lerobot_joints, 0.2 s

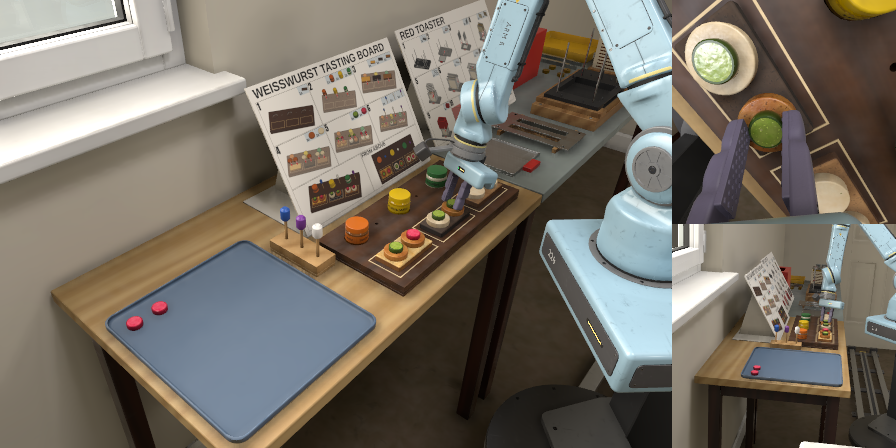R joints 64 37 21 140 77 3 27, 333 -219 62, 24 12 -96, 45 -89 0, 24. Torso joints 505. Camera 586 703 647, -3 -82 -57, -100 3 0
{"j1.pos": 64.4, "j2.pos": 37.0, "j3.pos": 21.0, "j4.pos": 139.9, "j5.pos": 76.8, "j6.pos": 3.2, "j7.pos": 27.3, "grip.pos": 34, "t1.pos": 504.8}

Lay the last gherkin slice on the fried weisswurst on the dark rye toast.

{"j1.pos": 64.4, "j2.pos": 37.0, "j3.pos": 21.0, "j4.pos": 139.9, "j5.pos": 76.8, "j6.pos": 3.1, "j7.pos": 27.3, "grip.pos": 55, "t1.pos": 504.8}
